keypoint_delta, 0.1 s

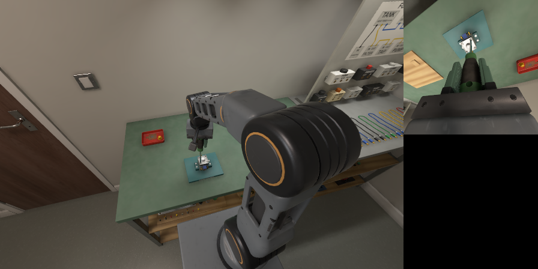R -7 479 404, 0 100 0, -100 0 2, 31. Base. Head -15 47. Camera 715, 0 73 68, 100 0 0

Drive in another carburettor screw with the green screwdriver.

R499503500486500479514500521
